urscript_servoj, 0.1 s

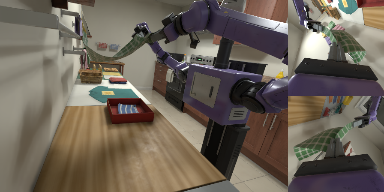R joints 153 75 64 107 -7 -68 23, 451 -193 443, 34 88 -33, -64 48 61, 6. L joints 136 57 81 113 -24 -41 31, 448 24 446, 31 -91 -28, 66 42 -63, 5. Torso joints 647. Base. Camera 690 623 393, -33 -90 -30, -94 31 11
servoj([2.6623, 1.3111, 1.1091, 1.8710, -0.1262, -1.1835, 0.4001]) # right
rq_move(238) # right
servoj([2.3734, 0.9872, 1.4076, 1.9667, -0.4263, -0.7113, 0.5497]) # left
rq_move(242) # left
set_torso([0.647])
set_base([0.000, 0.000, 0.0000])

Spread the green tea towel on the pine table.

servoj([2.6839, 1.3282, 1.1433, 1.9348, -0.1169, -1.1654, 0.4640]) # right
rq_move(241) # right
servoj([2.4495, 1.0592, 1.4031, 2.0212, -0.4031, -0.7835, 0.6388]) # left
rq_move(255) # left
set_base([0.000, 0.000, 0.0003])
